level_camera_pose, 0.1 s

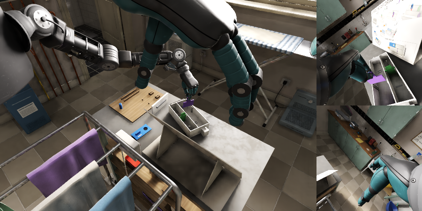R 30 143 181, 0 100 0, 93 0 -37, 96, tips 15 -12 123, 21 106 124, 4 106 125, -13 107 122. L 145 676 787, 6 99 -14, -57 15 81, 0, tips 14 -41 124, 17 -52 126, 7 -45 63, -11 -43 56. Base. Camera 806, -2 68 73, 100 3 0
R507536295500600500593500463096t500500500i500500500m500500500r500500500 L536669447506599486443515581000t500500500i500500500m500500500r500500500 B500500500

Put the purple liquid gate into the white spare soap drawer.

L536669447507599485437516576000t507471485i507530484m500501501
